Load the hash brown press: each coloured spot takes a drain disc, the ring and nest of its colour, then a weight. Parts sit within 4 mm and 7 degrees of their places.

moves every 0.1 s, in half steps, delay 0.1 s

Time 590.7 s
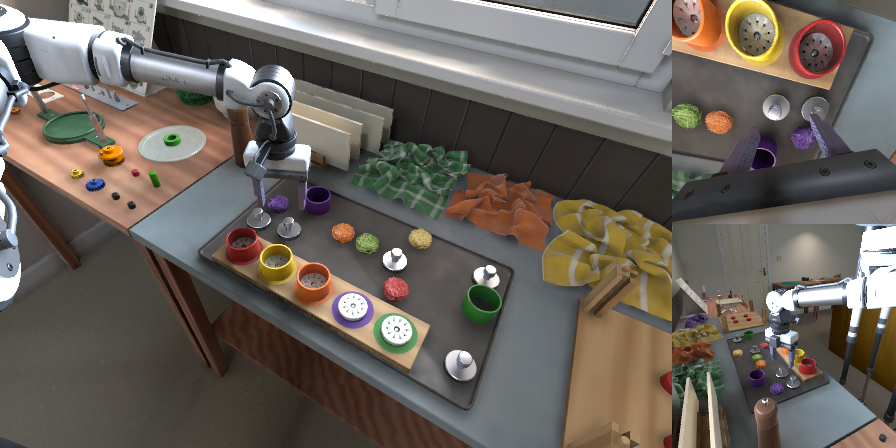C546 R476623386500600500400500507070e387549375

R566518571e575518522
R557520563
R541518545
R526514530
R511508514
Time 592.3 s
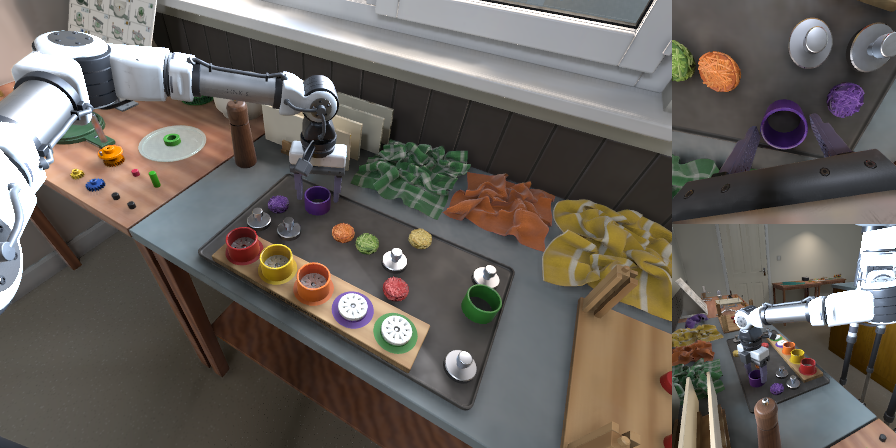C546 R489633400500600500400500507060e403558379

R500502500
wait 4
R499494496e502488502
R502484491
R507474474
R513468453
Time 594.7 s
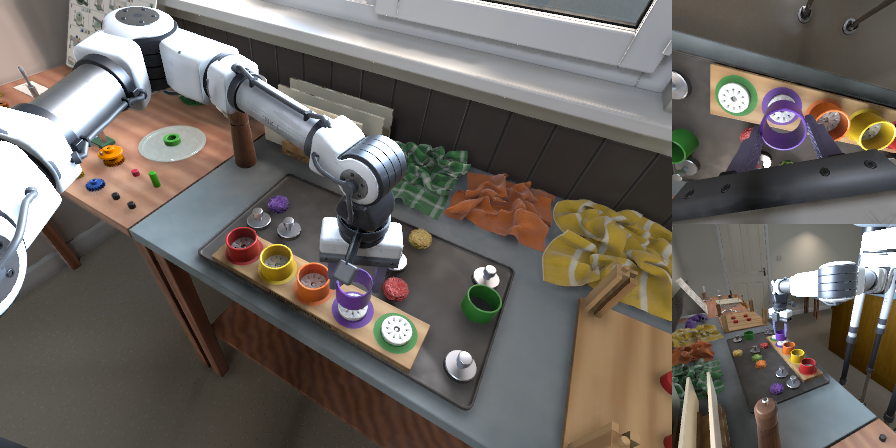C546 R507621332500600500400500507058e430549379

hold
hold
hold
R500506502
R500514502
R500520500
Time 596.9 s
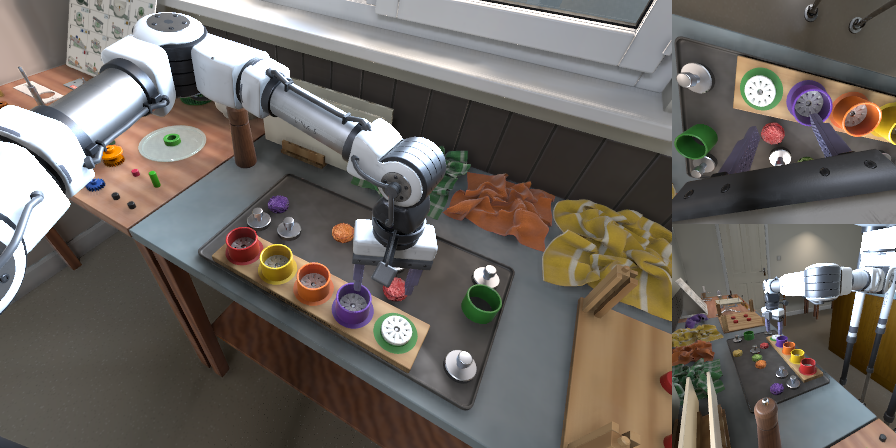C546 R523620332500600499400500507071e446550375

R599510506502500500500
R599514506
R599516506e574512460
R597518506
R591516505
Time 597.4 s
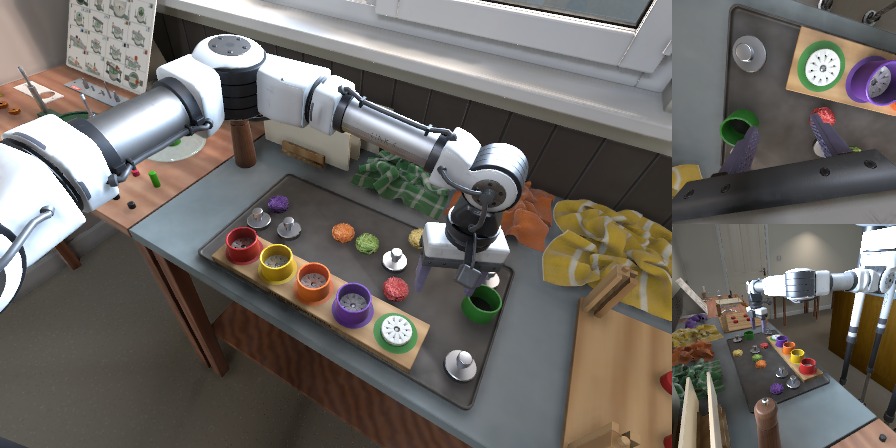C546 R546623334499600499400499507071e463553367

R578516504
R558514503
R535512503
R517508503
hold
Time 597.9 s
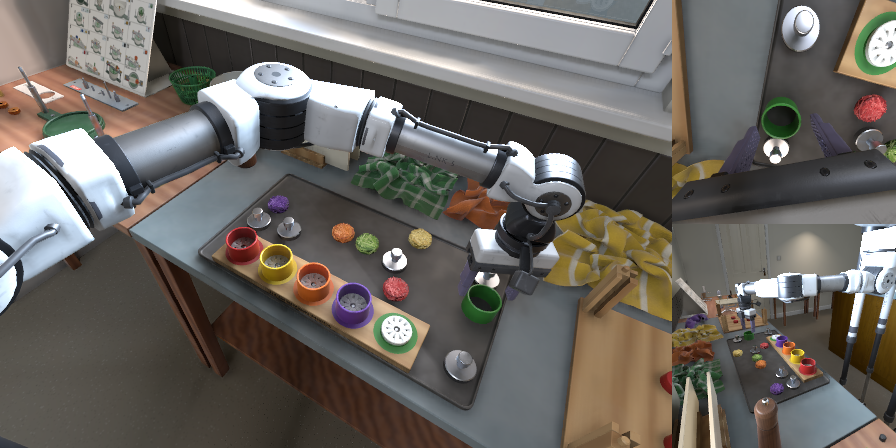C546 R564627334499600499400500507071e477558356

hold
hold
R498512500
R498526502
R498532502e502510498
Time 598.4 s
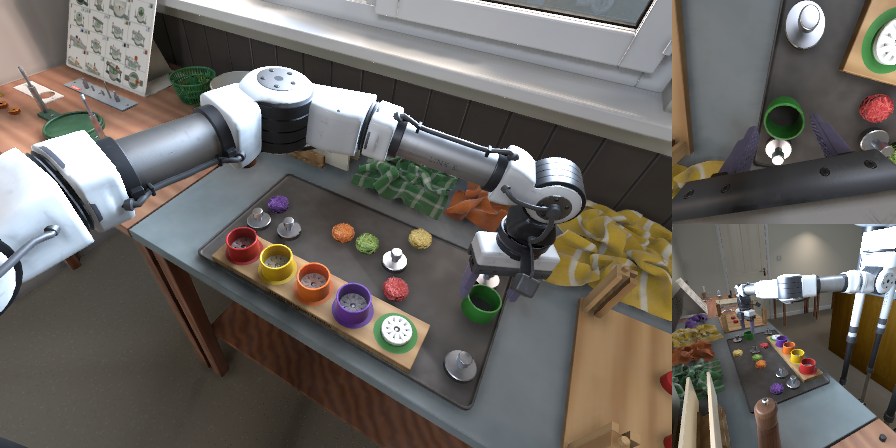C546 R564629335500600500400500507071e477559357

R498528500500500500485
R500518498
hold
hold
R500500500
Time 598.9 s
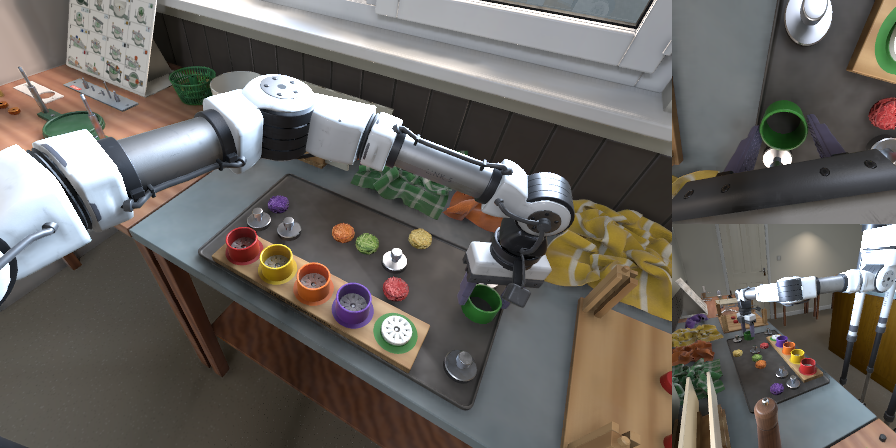C546 R564633335500600500400500507058e477561356

hold
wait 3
R496490499
R491482498
R474474493
R452472485
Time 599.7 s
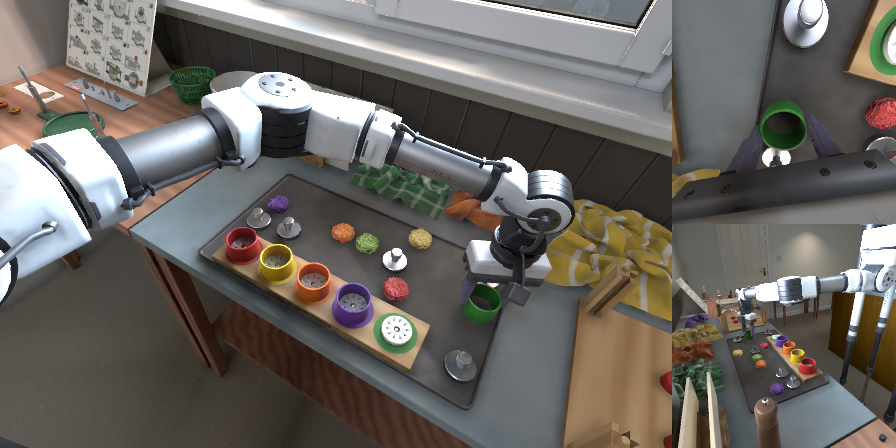C546 R563631334500600500400500507058e475559358

R428472475
R408474467
R397478463e435480545
R395482463
R402490466
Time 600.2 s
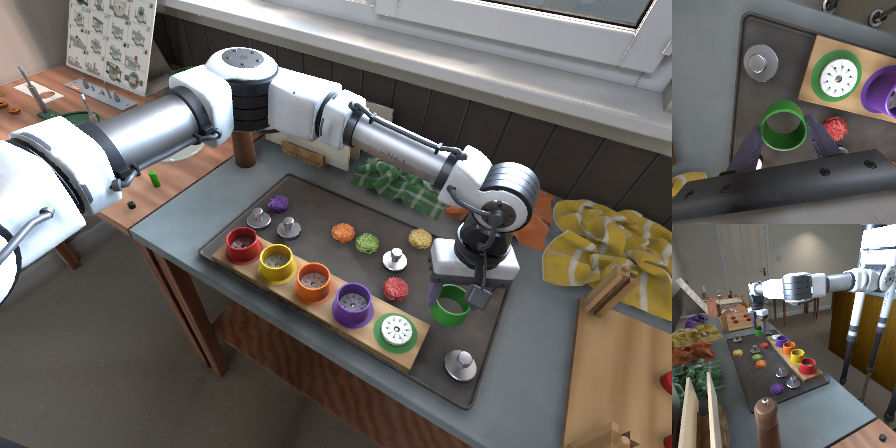C546 R544625328501600500400501507058e463556367

R415494469e448488526
R437500477
R461504485
R482502493
hold
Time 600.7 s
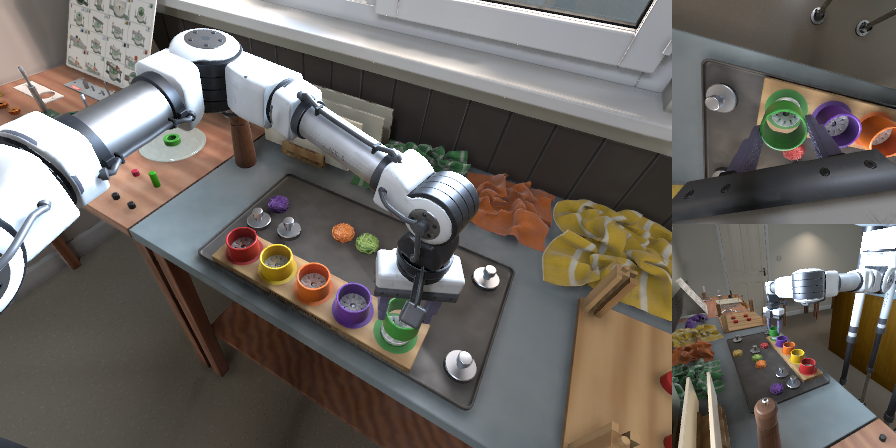C546 R525624321500600500400500507058e452553373

hold
hold
R500508500
R500514500
R500520500
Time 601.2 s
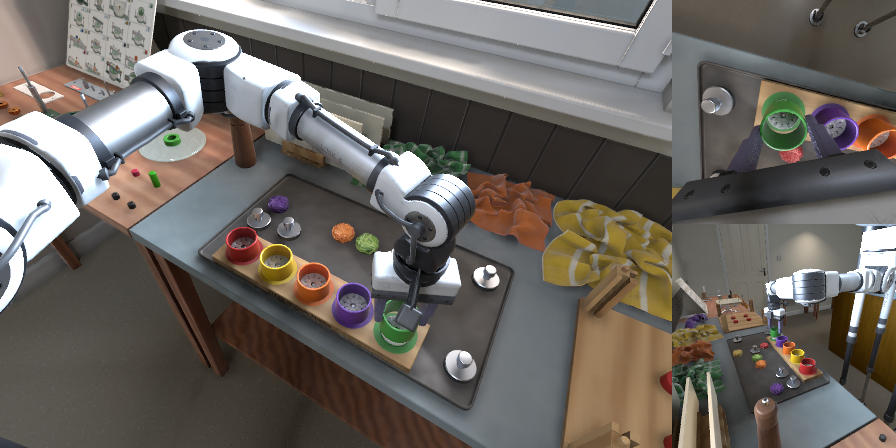C546 R525626321500600500400500507058e452554373

R500522500
R500520500
R500514500500500500512
R500508500
hold
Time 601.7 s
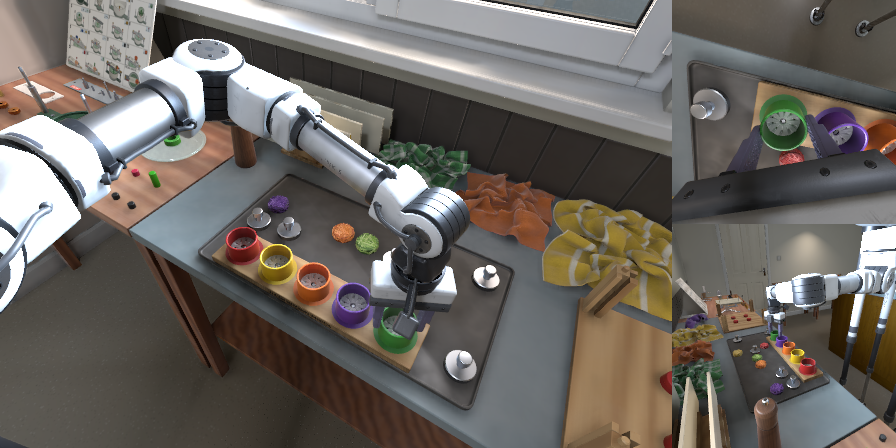C546 R525630321500600500400500507058e452557373

hold
hold
hold
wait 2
R500478502
R501458508500502500500
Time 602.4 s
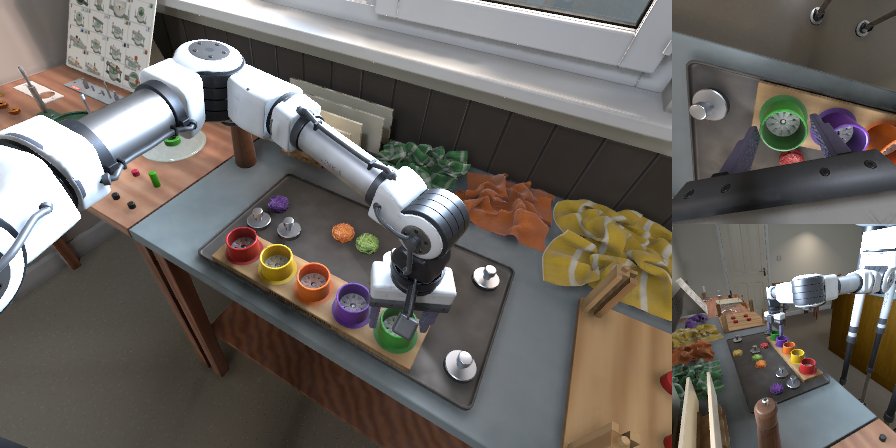C546 R525629321500600500400500507070e452556373

R504456522500504500500e489474504
R505470538500504500489e481480508
R507488558500506500500e477490508
R510502571500506500500e475498509
R510516573500508500500e477510508
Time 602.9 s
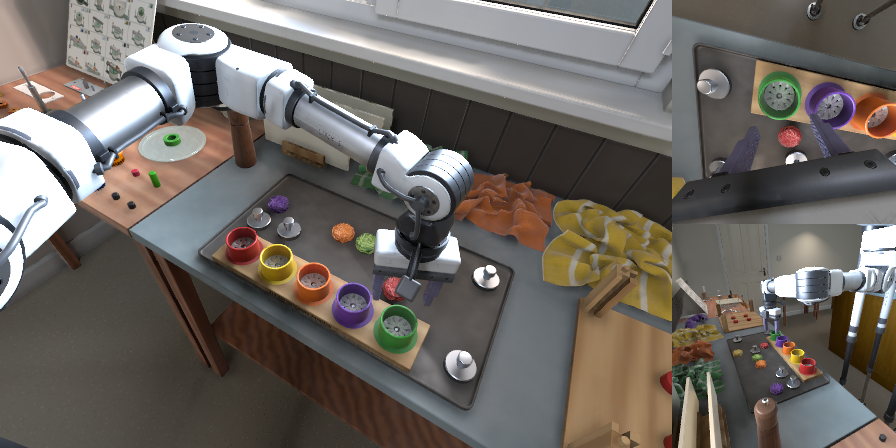C546 R526622330500600500401500511070e448552374

R509520568500506500500e479514508
R507522548500506500500e489510504
R504522530
R503514514
hold
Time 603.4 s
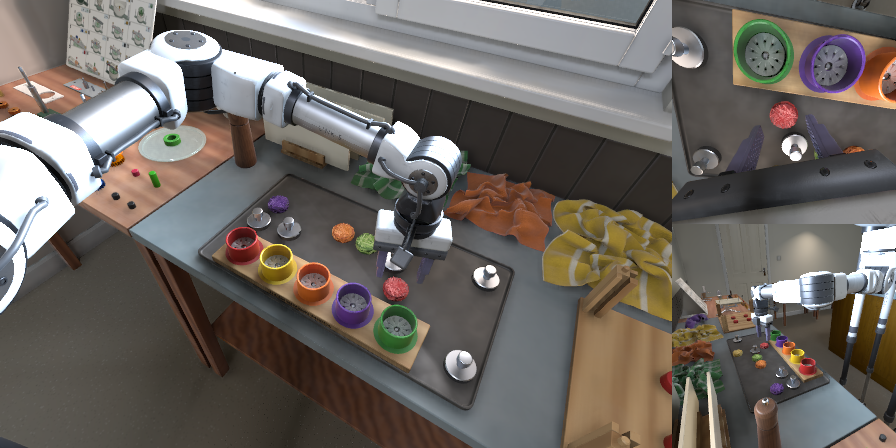C546 R528627344500600500401500515059e444555376

hold
hold
hold
R500518500
R500534500500500500497
R500544500
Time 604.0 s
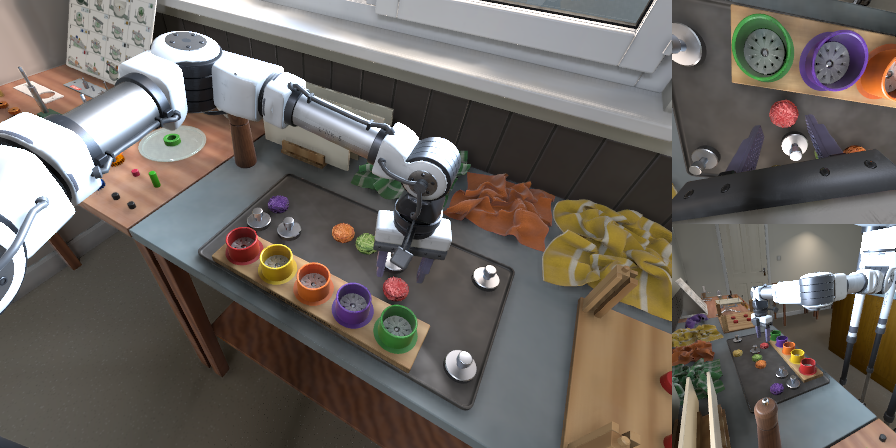C546 R528629344500600500401500515059e444557375

R500538500
R498526500
R498512500
R500504500500500500497
hold
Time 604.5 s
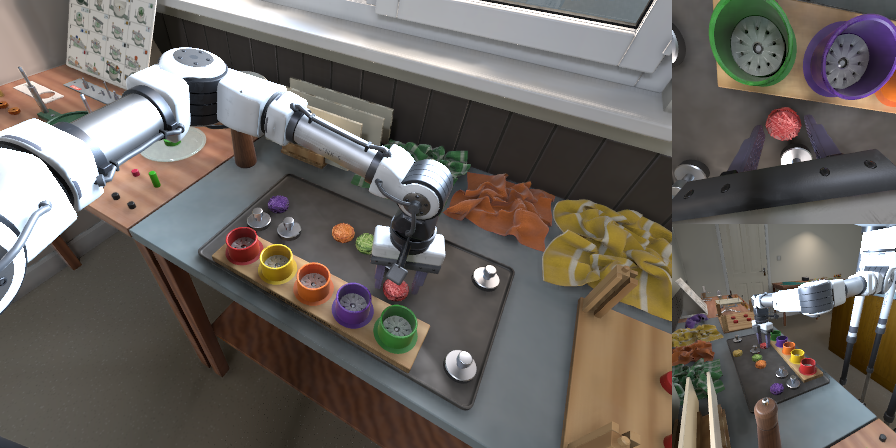C546 R528636344500600500401500515053e445561375

R500500500500500500497
hold
R500498500500500500497
hold
R500500500500500500497
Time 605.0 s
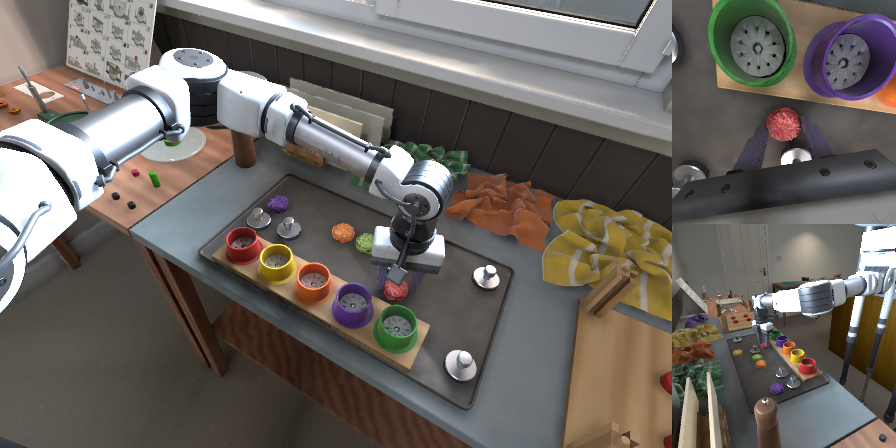C546 R528636344500600500401500515047e445561375

hold
R500500500
R500500500500500500496
R498492500500500500509e500490500
R496480501e493480503
R485468505
R463460511
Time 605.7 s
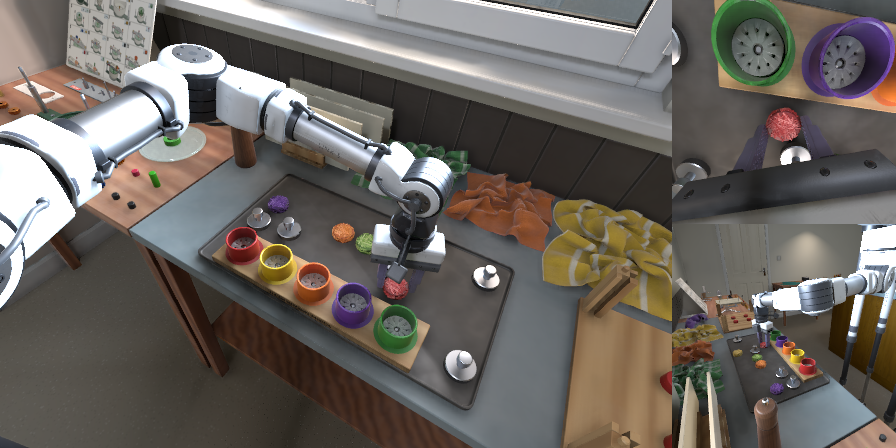C546 R527634344500600500401500515046e443558376

R440454515
R417452522e412468519
R401456527e397466515
R395460528498500500500e388468509
R395470526e386474501
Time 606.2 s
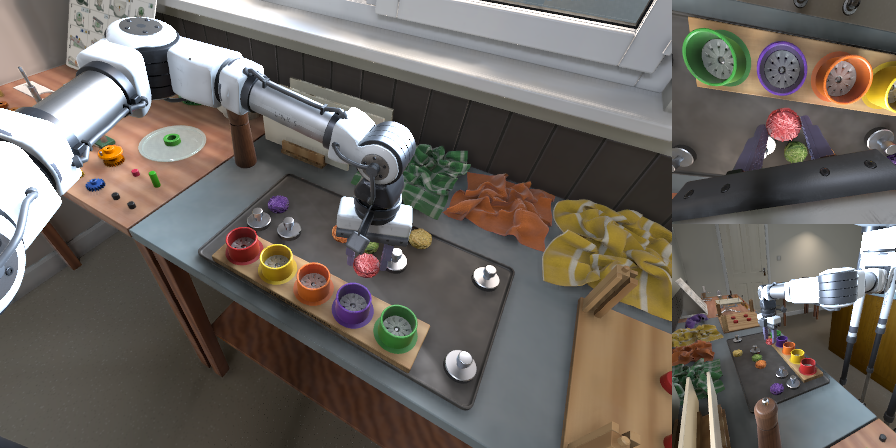C546 R510623348500600501401500515047e426552379

R393478528
R393488528
R393494528
R395500528e385494471
R395504528e387490462
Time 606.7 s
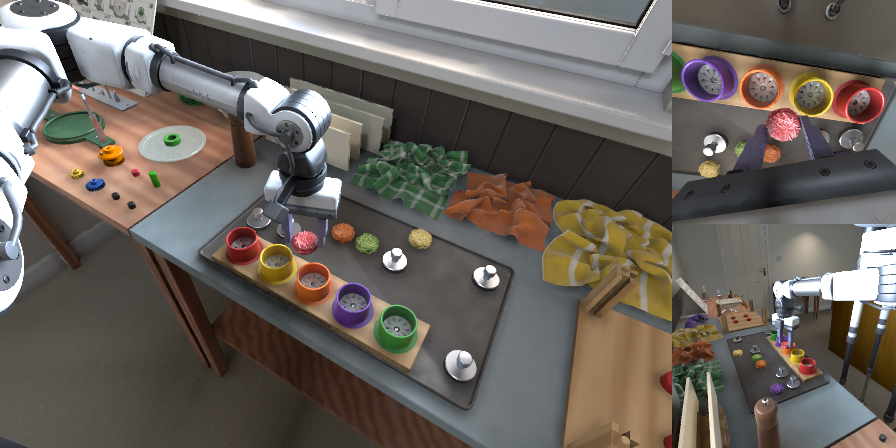C546 R480618356500600500401500515047e389547375

R399506525e392492455
R409508523500500500500e401496452
R428508520
R452506513
R473506507
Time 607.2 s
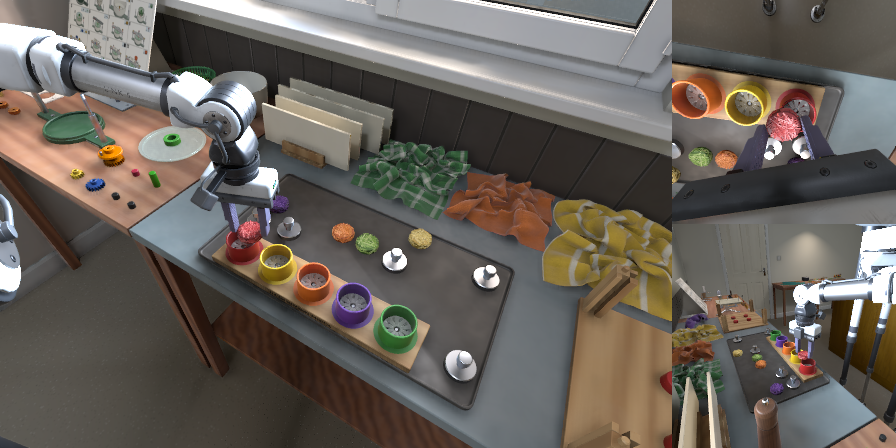C546 R457620362500600500401500516047e366547364

hold
hold
hold
R500506500
R498514500
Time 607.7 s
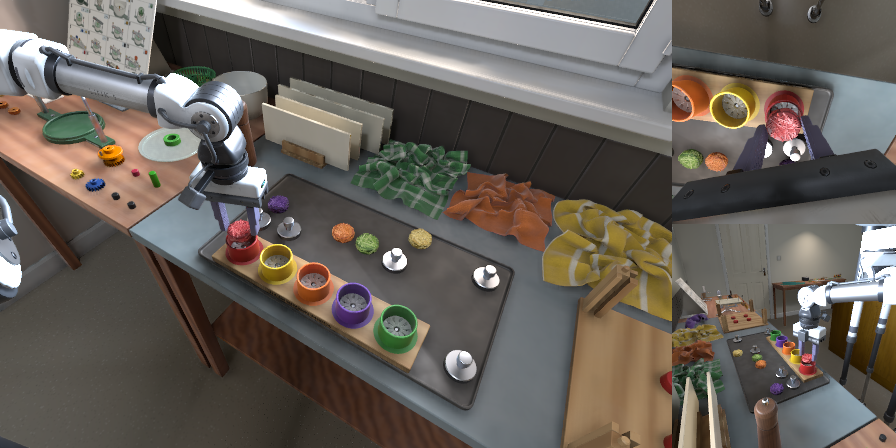C546 R455621363500600500401500516047e365547364

R500520500
R500522500
R500518500
R500512500500500500512
R500506500
